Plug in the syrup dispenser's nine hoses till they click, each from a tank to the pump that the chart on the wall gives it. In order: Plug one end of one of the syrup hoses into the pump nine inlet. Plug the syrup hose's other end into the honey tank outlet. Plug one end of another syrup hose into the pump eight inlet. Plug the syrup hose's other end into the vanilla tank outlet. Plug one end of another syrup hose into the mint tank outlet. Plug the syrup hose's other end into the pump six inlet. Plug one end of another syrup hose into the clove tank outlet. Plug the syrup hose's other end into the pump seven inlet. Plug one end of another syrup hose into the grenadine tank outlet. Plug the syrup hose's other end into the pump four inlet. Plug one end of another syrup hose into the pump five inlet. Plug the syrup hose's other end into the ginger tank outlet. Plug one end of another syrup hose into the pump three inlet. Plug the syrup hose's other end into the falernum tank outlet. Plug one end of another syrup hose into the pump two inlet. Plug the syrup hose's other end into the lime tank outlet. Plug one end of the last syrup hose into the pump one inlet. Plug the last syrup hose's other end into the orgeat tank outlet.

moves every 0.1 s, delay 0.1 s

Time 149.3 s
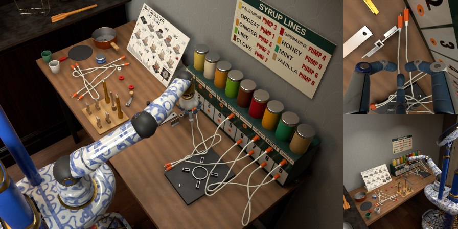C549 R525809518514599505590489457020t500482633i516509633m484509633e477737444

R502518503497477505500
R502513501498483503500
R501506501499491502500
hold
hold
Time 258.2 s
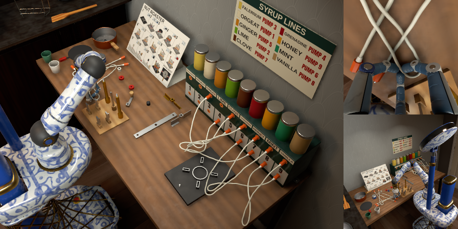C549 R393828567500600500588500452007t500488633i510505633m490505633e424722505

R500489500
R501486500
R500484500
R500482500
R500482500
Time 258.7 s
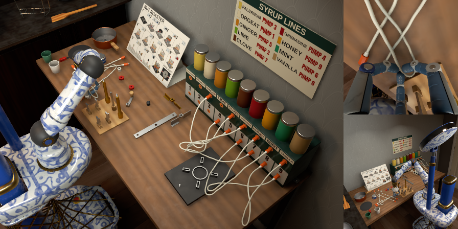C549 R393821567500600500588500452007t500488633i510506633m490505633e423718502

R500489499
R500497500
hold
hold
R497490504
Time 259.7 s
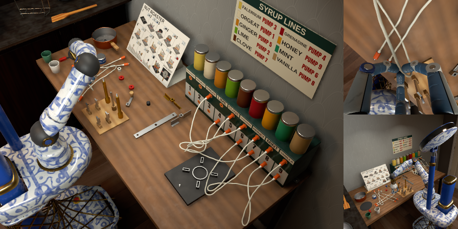C549 R390807571500600500588500452006t500488633i510506633m490505633e420715501

R493473512
R493474512
R493473512
R493473512
R493476511
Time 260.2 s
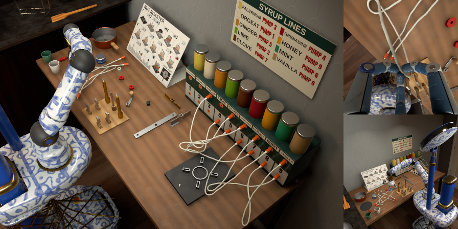C549 R386792578500600500588500452006t500488633i510505633m490505633e416713504

R494480509
R497488505
hold
hold
hold
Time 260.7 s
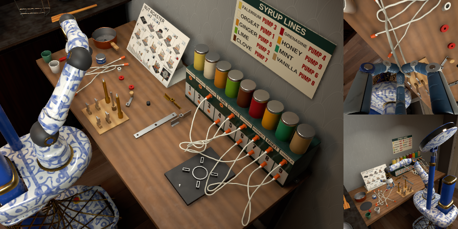C549 R384783582500600500588500452006t500488633i510505633m491505633e413712506

hold
hold
hold
hold
R500499500
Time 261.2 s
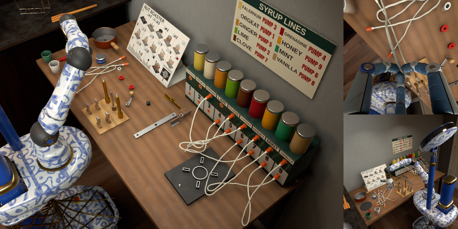C549 R384783582500600500588500452006t500488633i510505633m491505633e413712506

R499496501
R497488504502501501500
R496481508505503501500
R495476509506503501500
R494474510505503501500
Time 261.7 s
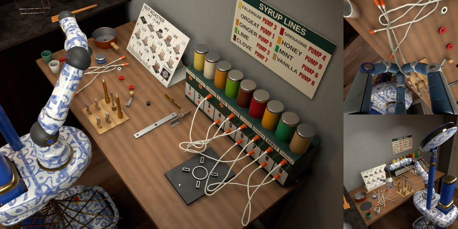C549 R383778584499600504587502450006t500488633i510505633m491505633e412711505

R495474511505503501500
R495474511506503501500
R494474510506503501500
R494474510506503501500
R494474510506503501500
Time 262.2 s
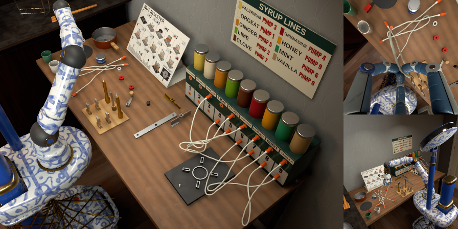C549 R380764590498599514584510446006t500488633i510505633m491505633e408708504

R494475510506503501500
R495477509505503501500
R497482507504503501500
R498491503
hold
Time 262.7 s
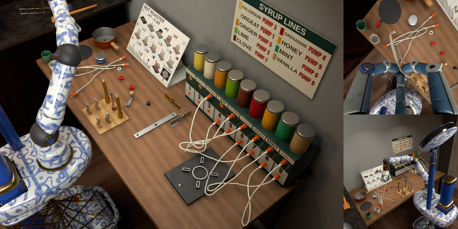C549 R377751595497597523580516442006t500488633i510505633m491505633e404706504

hold
hold
hold
hold
hold
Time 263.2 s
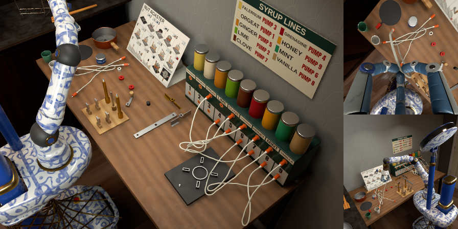C549 R376751595497597524580517442006t500488633i510505633m491505633e404706504

hold
hold
R498493504502501501500
R495487507503501501500
R493485508504502501500
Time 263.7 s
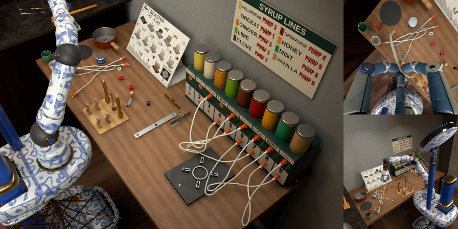C549 R376750596496597525579518442006t500488633i510505633m491505633e403706505

R492485509505502502500
R493485509504502502500
R494485509504502502500
R493485509505502501500
R493484508505502501500
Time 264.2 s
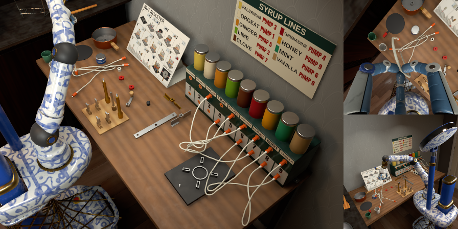C549 R372742601494595532577525441006t500488633i510505633m491505633e400706507

R493484509504502502500
R493485509504502502500
R493485509504502501500
R494486507504502501500
R496492505503502501500
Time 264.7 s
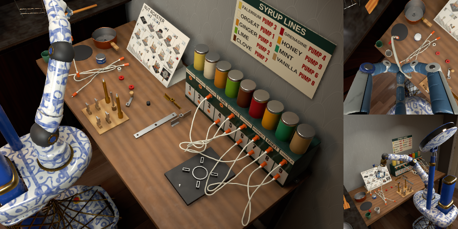C549 R368733606493592539574531440006t500488633i510505633m491505633e396706510

hold
R500499500
hold
hold
hold
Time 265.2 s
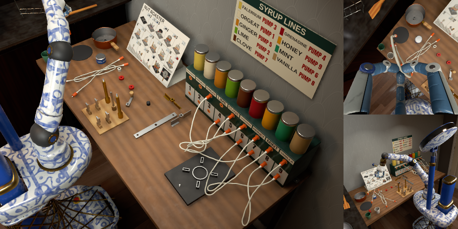C549 R367731607493591542572533439006t500488633i510505633m491505633e395706510

hold
hold
hold
hold
hold
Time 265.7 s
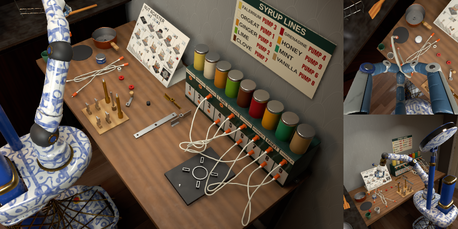C549 R367731607493591542572533439006t500488633i510505633m491505633e395706510

hold
hold
hold
hold
hold
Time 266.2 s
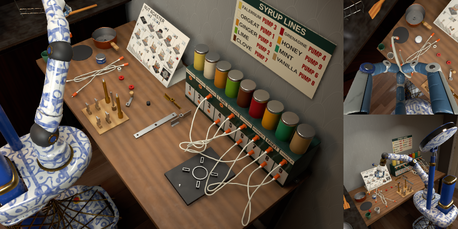C549 R367731607493591542572533439006t500488633i510505633m491505633e395706510

hold
hold
hold
hold
hold
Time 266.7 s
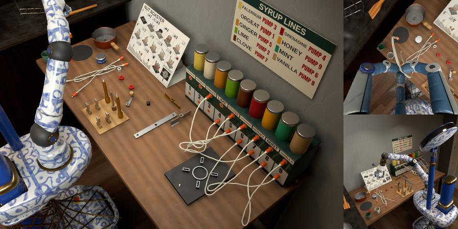C549 R367731607493591542572533439006t500488633i510505633m491505633e395706510

hold
hold
hold
hold
hold
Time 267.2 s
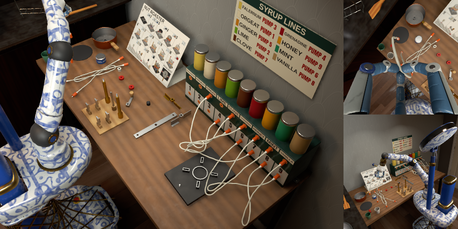C549 R367731607493591542572533439006t500488633i510505633m491505633e395706510

hold
hold
hold
hold
hold
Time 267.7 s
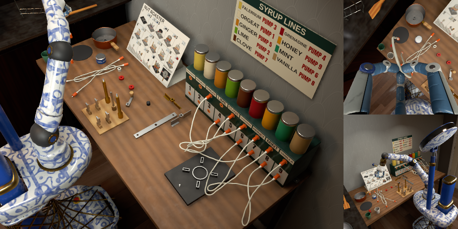C549 R367731607493591542572533439006t500488633i510505633m491505633e395706510

hold
hold
hold
hold
hold
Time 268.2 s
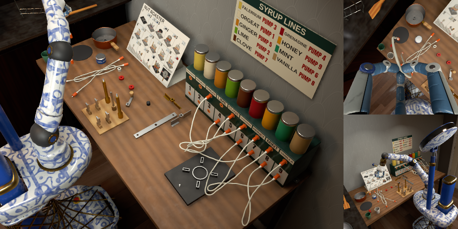C549 R367731607493591542572533439006t500488633i510505633m491505633e395706510

R511496497500504501500
R523492494501509502500
R535489491501514503500
R544487489501519504500
R548487487501520504500
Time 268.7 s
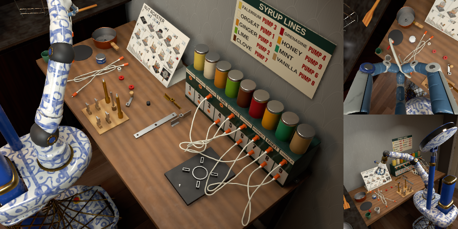C549 R379727605497590543560537429006t500488633i510505633m491505633e398705506

R550488485502521504500
R549490484502521503500
R550492482501522503500
R549495480501521503500
R549496479501521503500
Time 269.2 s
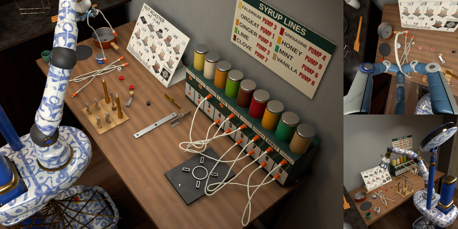C549 R407722596508589545524542413006t500488633i510505633m491505632e402701495

R548498477501521503500e508497481
R546500475502521502500e508496480
R545501472502521502500e503495479
R543500470501521503500e503496480
R541500468501521503500e504497480
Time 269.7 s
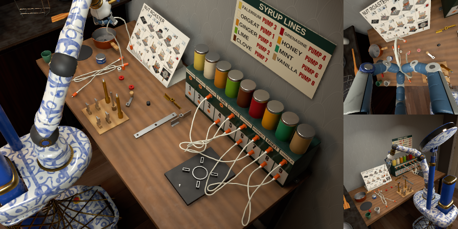C549 R433722582520588543486546412006t500488633i510505633m491505632e406698483

R539501465502522503500e501497479
R537500461502522503500e501497477
R535500460502522503500e500497478
R532500459501522503500e500498478
R530500457501522503500e499498478
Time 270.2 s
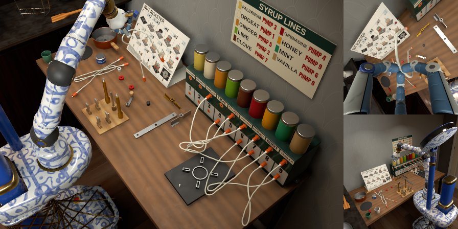C549 R455722562531588535449547428006t500488633i510505633m491505632e407697471

R527500455502521503500e499499477
R524500453502522503500e494498478
R520500451501523503500e492498478
R516500451501523503500e492499477
R514500450502522502500e487498478
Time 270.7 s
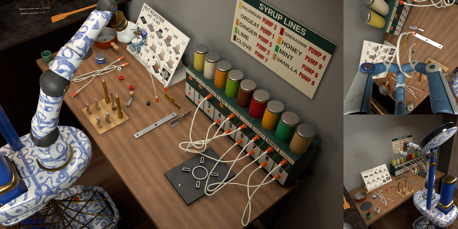C549 R468722536539589524421545458006t500488633i510505633m491505632e405696457

R511501448502522502500
R507501448502522502500
R506501448502523502500
R505502448501523503500
R505503448501522503500
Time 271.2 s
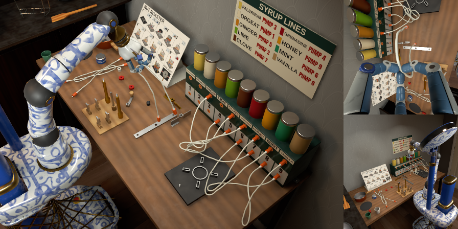C549 R474723507543589511410544498006t500488633i510505633m491505632e395695445

R505504448501520502500
R505505447501519502500
R505507448501517502500
R505507449500514502500e490503485
R505508448499513502500e490503487
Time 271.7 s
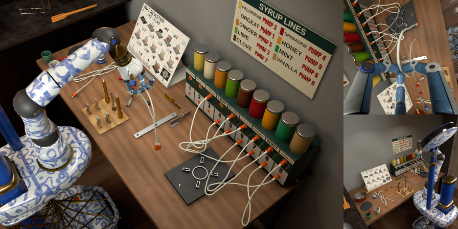C549 R477726477542591499414540532006t500488633i510505633m491505632e389696434

R505509449499513502500e492504487
R505510449500513502500e493505487
R505511448500513501500
R504510450499513501500
R504509453499512501500
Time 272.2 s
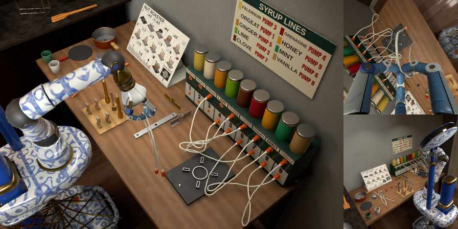C549 R480731448537592489423537552006t500488633i510505633m491505632e385699426

R504507462500510501500
R503505472500507501500
R501503485
R500501496499501500500
hold
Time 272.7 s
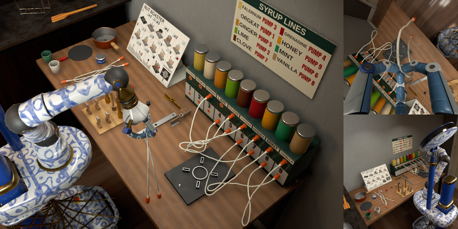C549 R481734432534593485430535562006t500488633i510505633m491505632e385701423

hold
hold
hold
hold
hold
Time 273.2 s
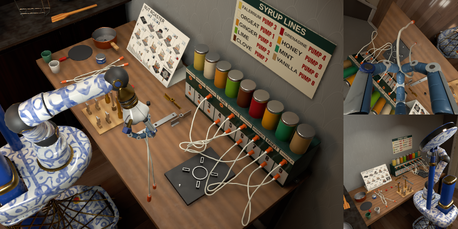C549 R481734433534593485430536562006t500488633i510505633m491505632e385701423

hold
hold
hold
hold
hold
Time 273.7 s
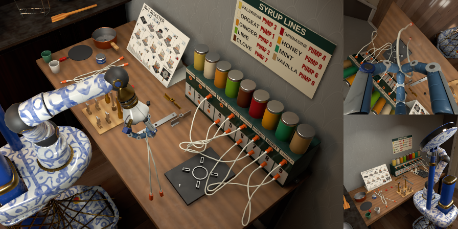C549 R481734433534593485430536562006t500488633i510505633m491505632e385701423

hold
hold
hold
hold
hold
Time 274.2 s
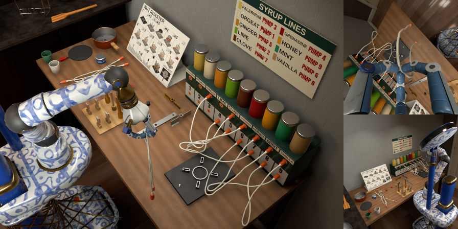C549 R481734433534593485430536562006t500488633i510505633m491505632e385701423

hold
hold
hold
hold
hold
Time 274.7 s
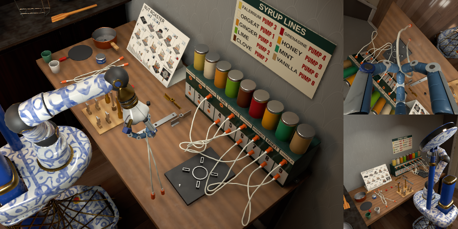C549 R481734433534593485430536562006t500488633i510505633m491505632e385701423

hold
hold
hold
hold
hold
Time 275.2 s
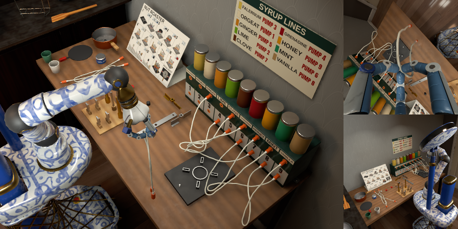C549 R481734433534593485430536562006t500488633i510505633m491505632e385701423

hold
hold
R501509495501500502500
R501520491501500503500
R499530495502500505500
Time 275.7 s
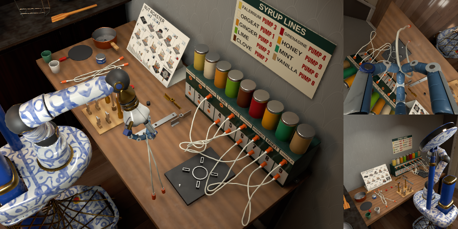C549 R481737431532594485429534562006t500488633i510505633m491505632e385701422

R496537505502501506500
R494539514501501506500
R493537519501500505500
R492535522502500505500
R492535523502500505500
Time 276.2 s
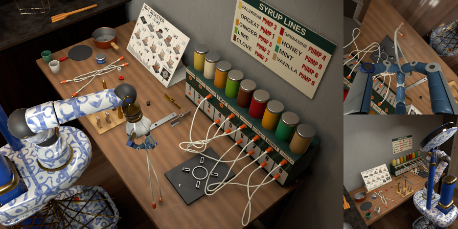C549 R478758437522597487427525564006t500488633i510505633m491505632e387703419

R492534525502500505500
R491533526502500505500
R491532527502500505500
R492531528502501505500
R492531529502501505500
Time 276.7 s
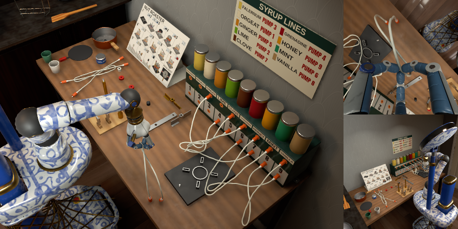C549 R473777451513599490425516565006t500488633i510505633m491505632e392704421

R492530528502501504500
R492531528502501503500
R493531528502501503500
R494532528502501503500
R494533527503500502500
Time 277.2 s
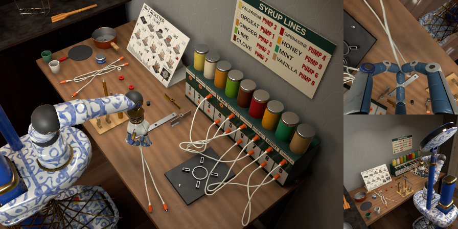C549 R469795467505600493426508567006t500488633i510505633m491505632e403705425

R494534526503500501500
R495533523502501501500e523512504
R496531519502501501500
R497528513502500501500
R497526509502500501500
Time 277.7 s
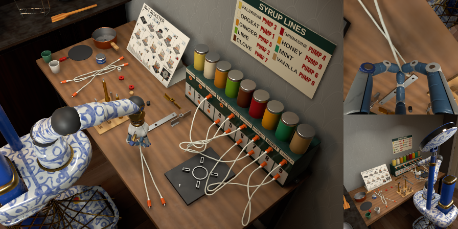C549 R466813480502600497426503568006t500488633i510505633m491505632e416711428

R498525507502500501500
R499523505502500500500
R499520504502500500500
R499512502t500501498i497499497m502499498
R500503501t500497499i502502499m497502500
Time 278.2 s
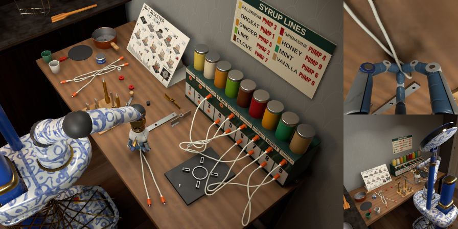C549 R465826483500600500426500568006t500488633i510505633m491504631e424717429

Rt500494500i505504500m494505501
Rt500494500i505504500m493505502
Rm494504502
Rt500499500m498502501
hold
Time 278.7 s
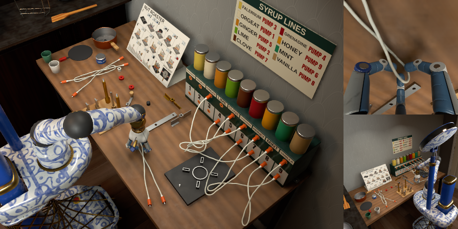C549 R465826483500600500426500568020t500482632i515509632m484509633e424717429

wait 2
R505493501t500494500i505503500m495502500
R510484502t500492500i507504500m493503500
R509477501
R506472499t500505500i497498500m504498500e491493497
R503473494t500506498i495497498m506497497e489493494
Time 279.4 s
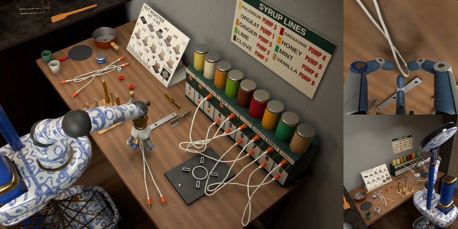C549 R468820484500600500426500568033t500475632i521512632m479512633e423716430

R503477487499501500500t500511495i488493493m513493492e487492495
R504484475494505499500t500502500i498499500m502499500e485490500
R504492464490510498500t500500501i498499500m502499500e486488505
R505497454487514496500t500505498i493496497m507496497e486487507
R506499448485515494500t500499501i500500501m500500501e488487508
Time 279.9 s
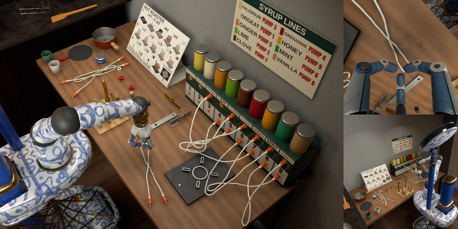C549 R470809473502600492432507573017t500483631i514508630m487508630e415710429

R506500447484516493500t500498502i503502503m496502503e491489509
R507501446484516493500
R508502446484516491500
R508504446484516489500
R506509448483515488500e507503503
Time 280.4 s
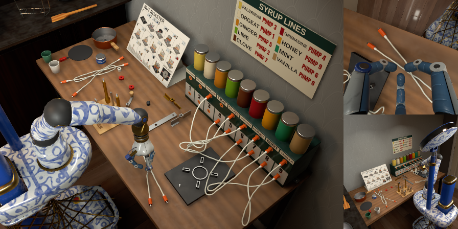C549 R474809443508593464459536584019t500482632i515509632m485508632e411705432

R506513452484514489500
R504515465490508493500
R502514478
R500509489
hold
